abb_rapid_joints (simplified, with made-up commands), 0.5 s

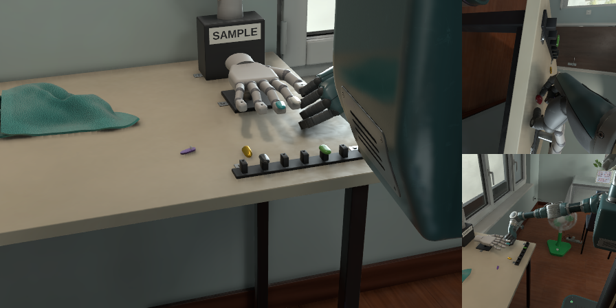R joints 67 7 -69 9 129 -85 -173, 674 -22 2, 45 62 -64, -80 60 3, 16, tips 16 25 106, 17 67 108, 6 43 75, -10 40 66, -21 39 60. Torso joints 642. Base. Camera -444 300 534, 88 -15 -46, -17 -98 -2
MoveAbsJ [66.7,7.0,-69.4,9.3,128.9,-85.4,-172.8], v10, fine, tool0;
g_MoveTo 15.5;
Set_thumb [16.0,24.7,106.4];
Set_index [17.2,67.2,108.0];
Set_middle [6.2,43.1,74.6];
Set_ring [-9.8,40.3,66.4];
Set_little [-21.5,38.9,59.9];
Set_torso [641.9];
Set_base [0.0,0.0,0.0];

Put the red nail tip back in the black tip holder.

MoveAbsJ [66.8,6.7,-69.4,8.7,128.8,-85.5,-173.0], v10, fine, tool0;
g_MoveTo 10.3;
Set_thumb [17.0,27.5,105.4];
Set_index [17.5,64.4,107.1];
Set_middle [6.2,43.2,71.8];
Set_ring [-9.7,40.3,63.7];
Set_little [-20.7,39.5,57.3];
Set_base [0.0,0.1,0.0];
